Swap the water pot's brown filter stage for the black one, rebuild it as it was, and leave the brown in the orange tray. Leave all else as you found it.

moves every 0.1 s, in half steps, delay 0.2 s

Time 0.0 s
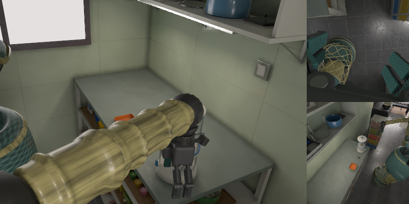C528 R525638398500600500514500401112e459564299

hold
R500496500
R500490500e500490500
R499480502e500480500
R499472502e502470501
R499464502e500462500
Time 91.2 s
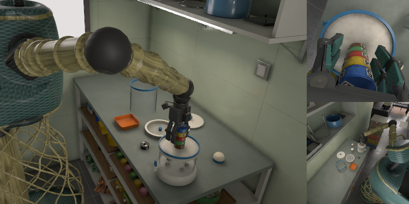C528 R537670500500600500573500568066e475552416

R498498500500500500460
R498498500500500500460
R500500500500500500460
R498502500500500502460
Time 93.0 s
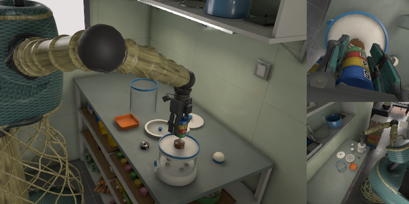C528 R537657500500600501573499569045e471549413

R498420500
R504432504
R513448515
R530480530e524482533
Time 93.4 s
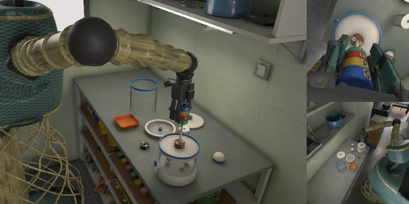C528 R537641500500600500573500568045e466545411

R543510546e545486552
R555540555e562490569
R561556561e568498578
R557570561e568512576
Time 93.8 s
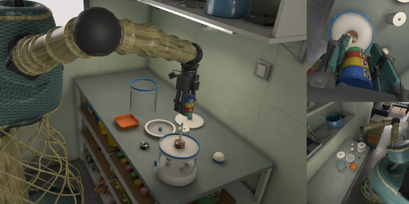C528 R542636505499600500573501568045e471540418

R553578557
R549586551
R549588549
R547590548e556544567
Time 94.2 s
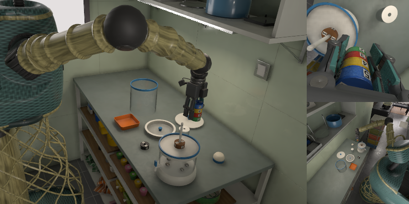C528 R555650518499600499573501568045e486542435

R545590548e551552563
R542592544
R542592542
R536596538
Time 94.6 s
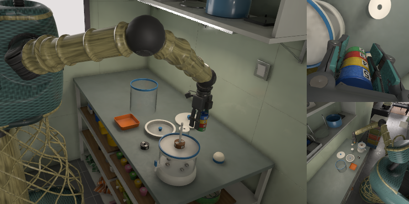C528 R565670528499600499573501568045e499551451

R530600530e535566552
R519598519e526566535
R509590510
R502568502
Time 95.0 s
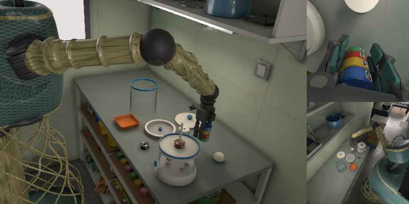C528 R574691536499600499573501568045e508564465

R498544500
R498520500
hold
hold
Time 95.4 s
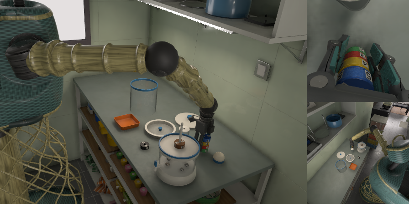C528 R575707537499600500573501568045e511574470

hold
R500508502
R498518502
R498522500
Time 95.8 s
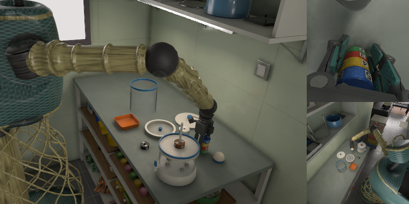C528 R575708537500600500573500568045e511574470

R500518500
R498510500
R498504500500498500520
R498504500
